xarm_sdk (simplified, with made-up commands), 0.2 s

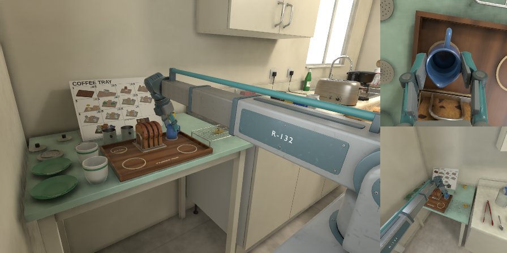R 846 -54 69, 7 -37 -93, -98 -18 0, 46. Base. Camera 20 427 398, 77 -55 -33, -58 -82 1
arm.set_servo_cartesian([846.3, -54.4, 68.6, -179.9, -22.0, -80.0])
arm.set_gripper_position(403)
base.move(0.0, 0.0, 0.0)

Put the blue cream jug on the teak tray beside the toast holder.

arm.set_servo_cartesian([846.3, -54.4, 67.6, -180.0, -22.0, -79.9])
arm.set_gripper_position(546)
base.move(0.0, -0.1, 0.0)
